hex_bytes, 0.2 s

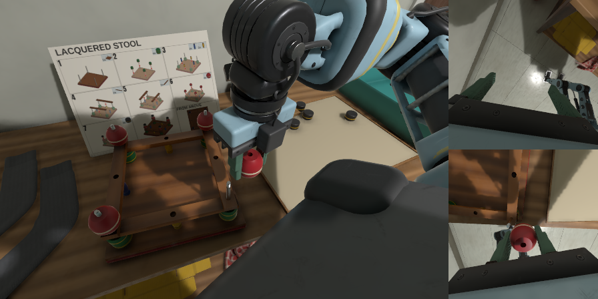R 43 281 227, 0 100 0, 83 0 56, 46. L -536 311 -288, 0 100 0, 78 0 63, 110. Base. Head -39 47. Camera 468, 0 73 68, 100 0 0

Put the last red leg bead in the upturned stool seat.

81F78980D800800800AC3800800800800800800000800800800800800
